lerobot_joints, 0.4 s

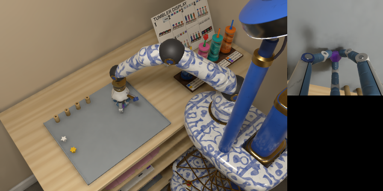R joints -50 48 -17 93 19 42 -56, 461 314 888, 0 1 -100, 18 98 1, 19, tips 0 -16 146, 15 9 146, -16 9 146. Torso joints 593. Base. Camera -294 767 2084, 48 -38 -79, -64 -77 -2
{"j1.pos": -50.1, "j2.pos": 47.5, "j3.pos": -17.1, "j4.pos": 92.9, "j5.pos": 19.3, "j6.pos": 42.2, "j7.pos": -56.0, "grip.pos": 14, "thumb_x.pos": 0.0, "thumb_y.pos": -16.5, "thumb_z.pos": 145.8, "index_x.pos": 15.5, "index_y.pos": 9.3, "index_z.pos": 145.8, "middle_x.pos": -16.1, "middle_y.pos": 9.4, "middle_z.pos": 145.8, "t1.pos": 593.3, "forward.pos": 0.0, "left.pos": 0.0, "turn_left.pos": 0.0}

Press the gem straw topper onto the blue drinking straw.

{"j1.pos": -49.4, "j2.pos": 37.8, "j3.pos": -20.5, "j4.pos": 99.5, "j5.pos": 17.9, "j6.pos": 45.5, "j7.pos": -58.4, "grip.pos": 4, "thumb_x.pos": 0.0, "thumb_y.pos": 5.3, "thumb_z.pos": 133.6, "index_x.pos": -11.7, "index_y.pos": -6.6, "index_z.pos": 126.5, "middle_x.pos": 10.2, "middle_y.pos": -6.3, "middle_z.pos": 127.5, "t1.pos": 594.0, "forward.pos": 0.0, "left.pos": 0.0, "turn_left.pos": 0.0}
